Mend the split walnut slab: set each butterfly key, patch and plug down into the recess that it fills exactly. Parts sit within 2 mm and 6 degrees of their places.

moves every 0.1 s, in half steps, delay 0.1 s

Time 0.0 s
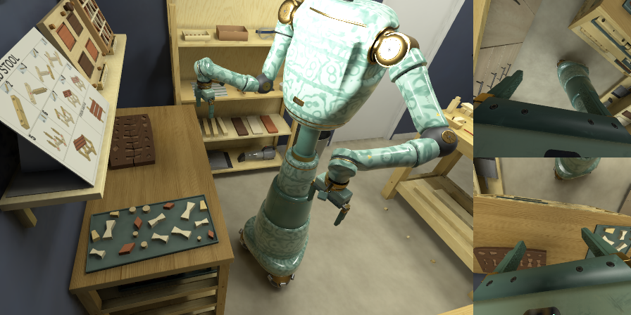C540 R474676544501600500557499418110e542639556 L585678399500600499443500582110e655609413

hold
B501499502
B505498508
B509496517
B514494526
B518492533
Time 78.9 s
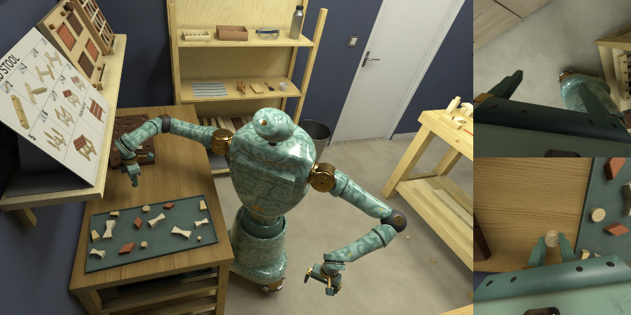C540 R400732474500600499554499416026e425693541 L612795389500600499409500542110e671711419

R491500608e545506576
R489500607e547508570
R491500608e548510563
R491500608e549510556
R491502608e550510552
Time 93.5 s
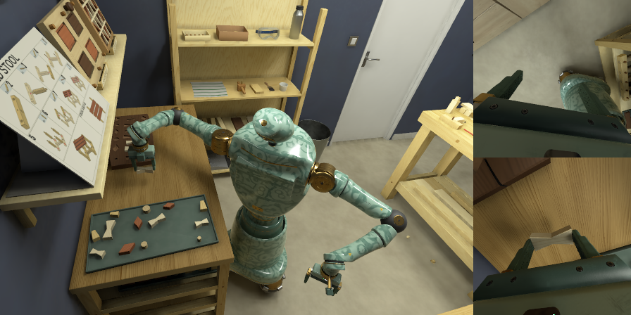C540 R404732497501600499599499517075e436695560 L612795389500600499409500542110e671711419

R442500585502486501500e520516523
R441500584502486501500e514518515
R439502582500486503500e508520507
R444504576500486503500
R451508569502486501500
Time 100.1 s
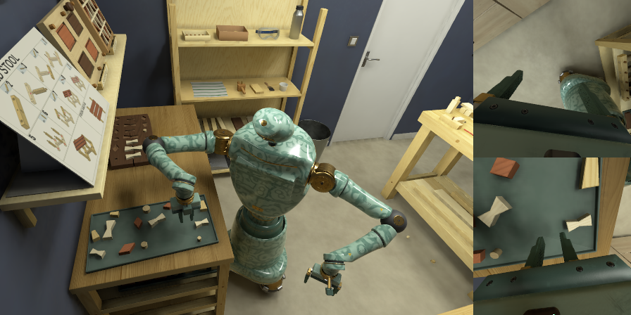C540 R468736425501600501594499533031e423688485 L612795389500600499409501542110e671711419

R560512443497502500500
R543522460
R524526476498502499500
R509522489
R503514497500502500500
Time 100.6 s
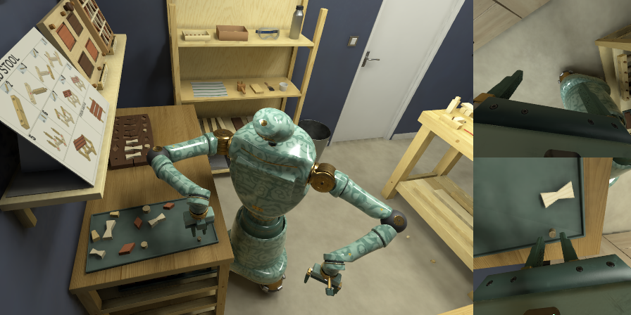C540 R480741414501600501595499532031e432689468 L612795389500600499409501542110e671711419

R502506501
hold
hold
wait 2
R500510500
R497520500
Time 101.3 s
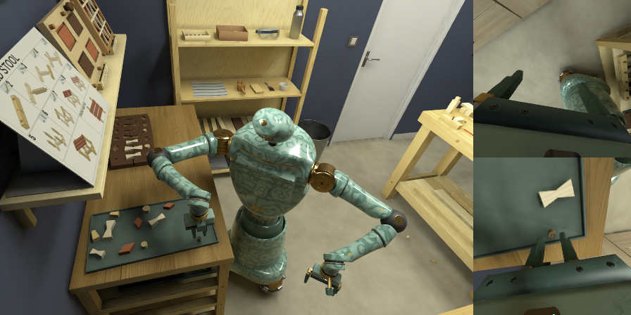C540 R480743414501600501595499531031e432690468 L612795389500600499409500542110e671711419

R497524500
R500520500
R502514501
R502506501
R499502502
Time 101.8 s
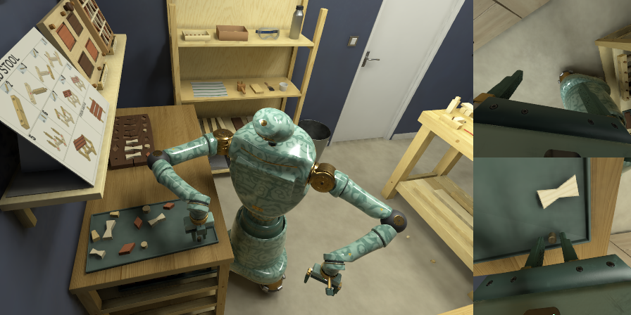C540 R480748413501600501595499531031e432693468 L612795389500600499409500542110e671711419

hold
R500500500498500499469
hold
hold
hold
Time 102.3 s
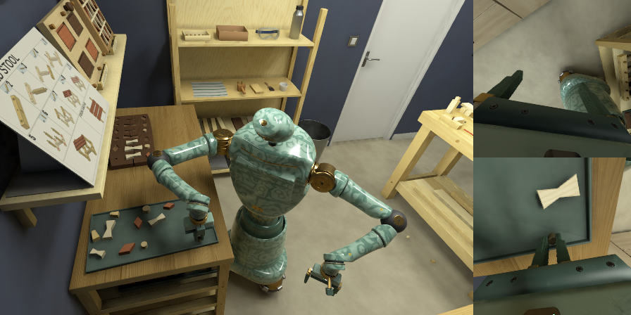C540 R480749413501600500595499531014e431694468 L612795389500600499409500542110e671711419

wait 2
R500482503
R500462503
R493442508
R483434517
R460446537
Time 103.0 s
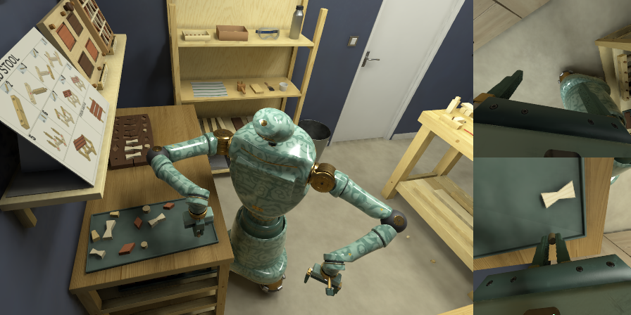C540 R479739415501600500595499531014e431689469 L612795389500600499409500542110e671711419

R439462558
R428482567e462506583
R424494572
R423500573
R423500573
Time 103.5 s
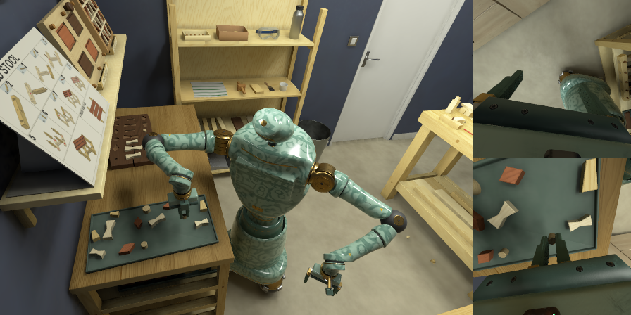C540 R461732431501600499595499531014e422686489 L612795389500600499409500542110e671711419

R423500573
R424502572
R420502574
R420500574
R420500574
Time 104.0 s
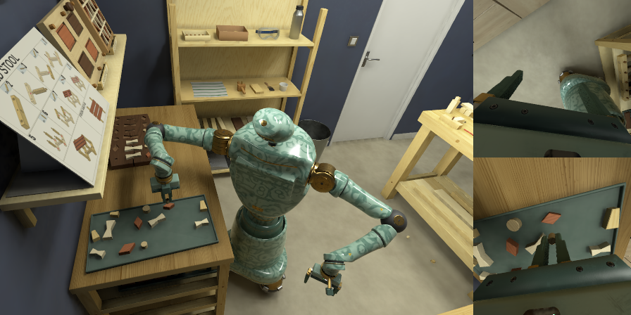C540 R440732450501600499595499531014e419690516 L612795389500600499409500542110e671711419

R423502573
R423502573
R421500572
R421500572
R423500573
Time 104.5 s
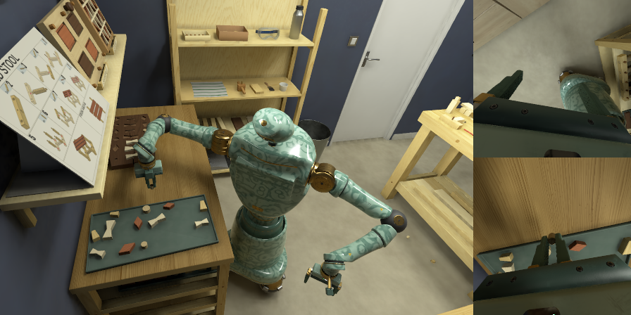C540 R418732470501600499595499531014e424693539 L612795389500600499409500542110e671711419

R423500573
R421500572
R421500572e515514532
R420500574
R421500572
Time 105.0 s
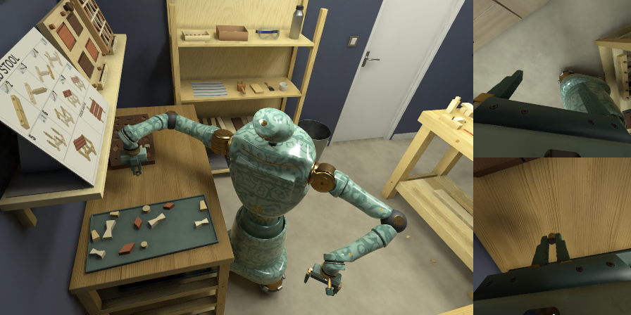C540 R397732489501600499595499531014e430695551 L612795389500600499409500542110e671711419

R424500572
R423500571500502503500
R423500571
R423500571
R423500571e486502480
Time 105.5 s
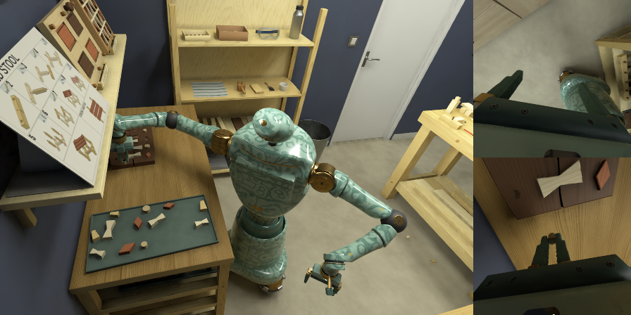C540 R376733509501600499595499530014e431696553 L612795389500600499409500542110e671711419

R428504565e481500473
R436510558e481494470
R453516542e486494477
R471522525e491498486
R484518512e495500493
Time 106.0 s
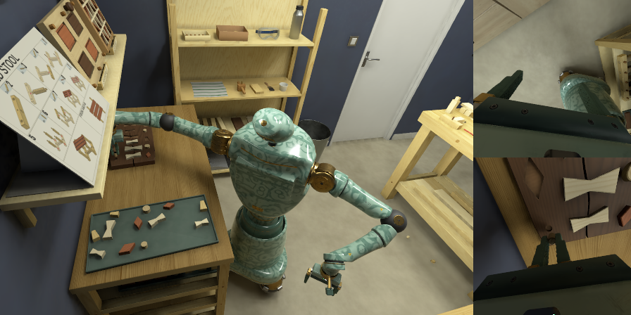C540 R360736524501600499595499530014e427695546 L612795389500600499409500542110e671711419

R493512505e500500500
Re502500501
hold
hold
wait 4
R501508498
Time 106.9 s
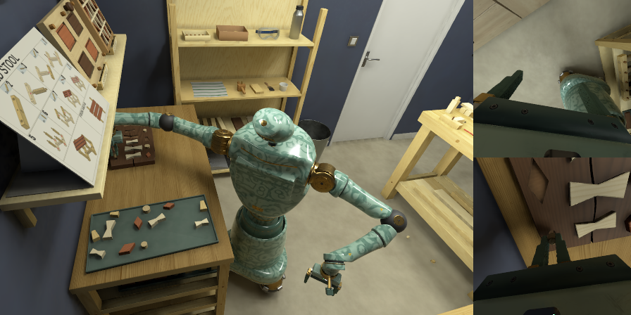C540 R358738525500600499595500530014e427695546 L612795389500600499409500542110e671711419

R501514498
R501514498
R502512501
R502510501
R500508500
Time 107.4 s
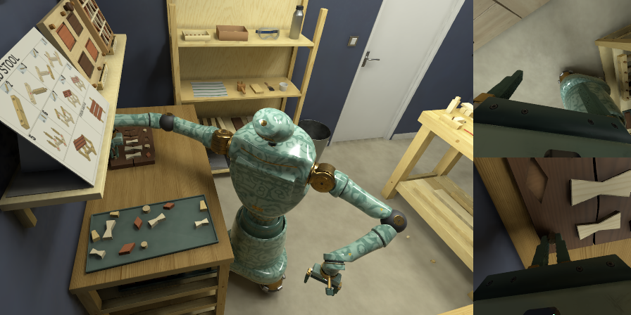C540 R358741525500600499595500530014e427696546 L612795389500600499409500542110e671711419

R500508500
R500510500
hold
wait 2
R500502500
R500502500500500500510
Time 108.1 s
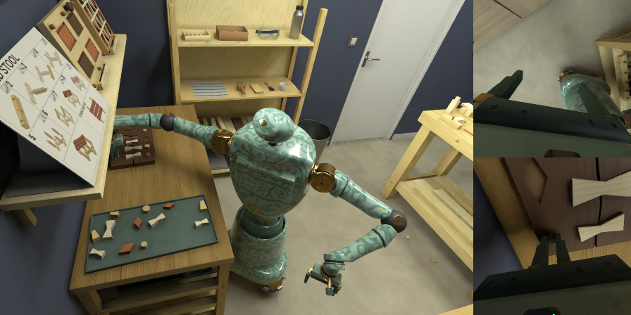C540 R359743525500600499595500530014e427696547 L613795389500600499409500542110e671711419

R500500500500500500509
hold
R500498500
hold
hold
hold
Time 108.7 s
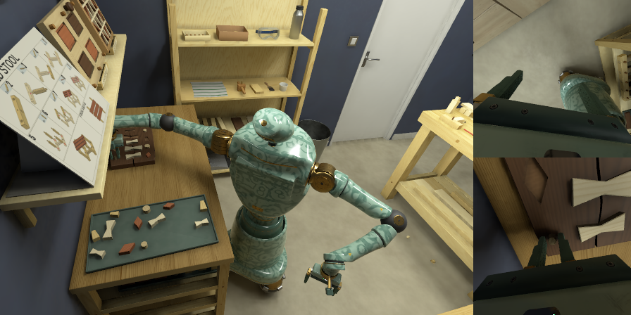C540 R358743524500600499595500530023e427696546 L612795389500600499409500542110e671711419

hold
R500486500
R500474500
R502478501
R502490501
hold
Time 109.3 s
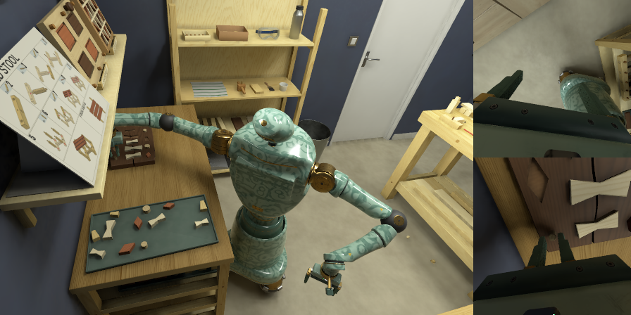C540 R358739524500600499595500530023e427695546 L612795389500600499409500542110e671711419

hold
R500498500500500500477
hold
hold
hold
R502502501
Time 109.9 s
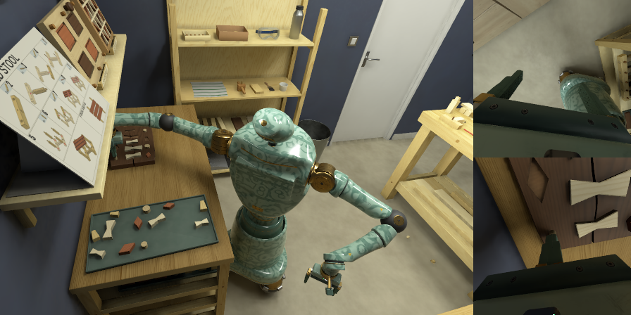C540 R358739524500600499595500530000e427695546 L612795389500600499409500542110e671711419

R502508501
R500516503
R499520502
R500522500
R500526500
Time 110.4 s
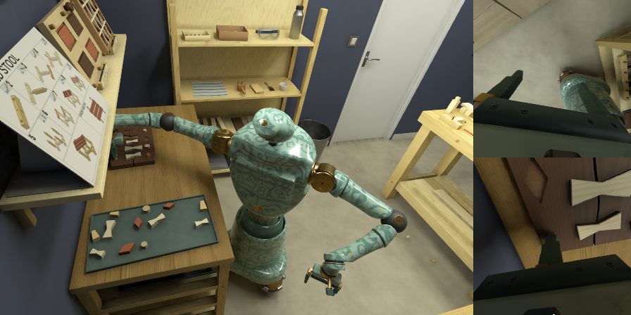C540 R358741524500600499595501530000e427696546 L613795389500600499409500542110e671711419

R499526502
R499526502
hold
R499516502
R499506502
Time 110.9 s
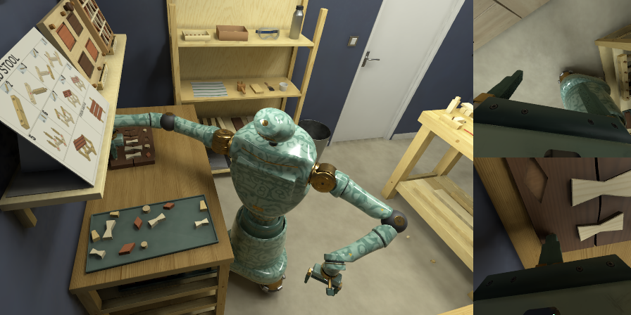C540 R358742524499600499595501530000e427696546 L613795389500600499409500542110e671711419

R500504500
hold
hold
hold
R501486498
R502472491500498500500
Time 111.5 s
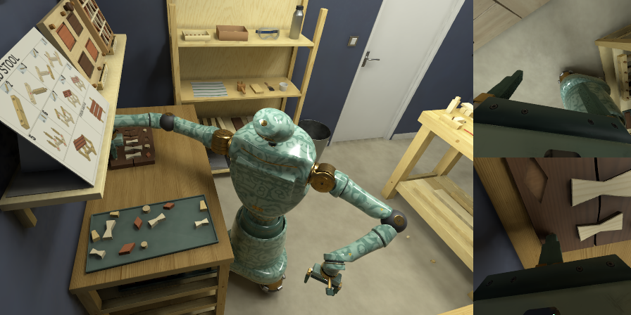C540 R358742524500600499595500530000e427696546 L613795389500600499409500542110e671711419

R509470465500490500500
R518478439503480500540
R523488419504472501540
R523496409504466501540
R527498405505464504540
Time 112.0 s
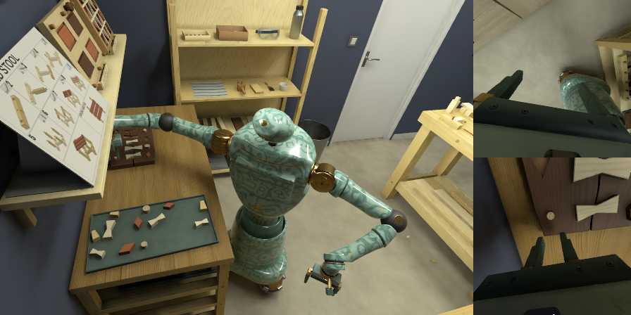C540 R362736513499600501590500543040e426695544 L612795389500600499409501542110e671711419

R527500405505464504540
R526498406503464503518
R526498403503462503500
R526498403503464503500
R526498403503464503500e485486447
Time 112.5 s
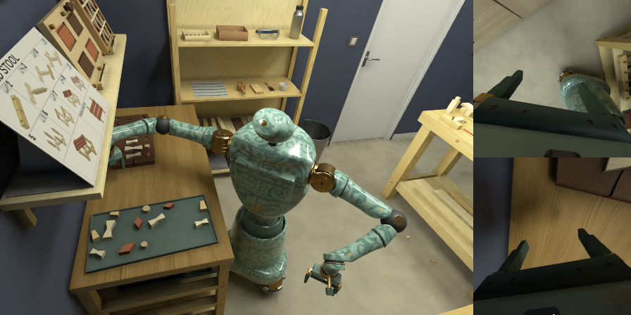C540 R369736486495600505570500571098e422693534 L612795389500600499409501542110e671711419

R525498405503464505500e488484447
R525498405503464505500e490486441
R526498403502462504500
R524498402500462506500
R525498405500464506500
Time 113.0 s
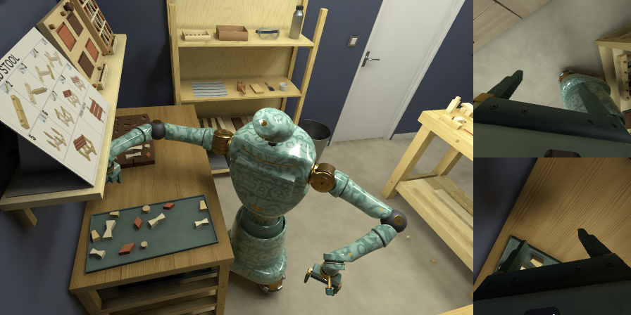C540 R376736459490599505541499591098e419690518 L612795389500600499409501542110e671711419

R526498403500464506500
R525498405500464506500
R526500403500464506500
R523504409500464506500
R521512421499466504500
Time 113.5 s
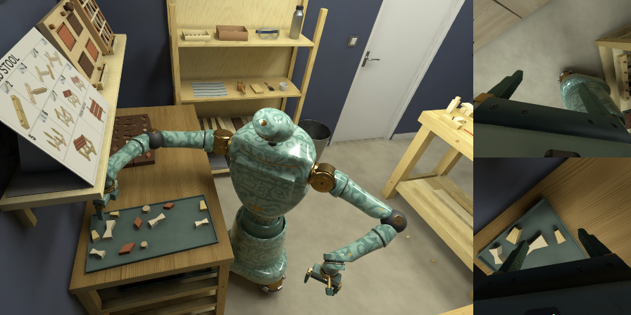C540 R383736432484599502507499600098e420689498 L612795389500600499409501542110e671711419

R515520444498470506500
R508526467498476506500
R502520486499486502500
R501512496499492502500
R500506500
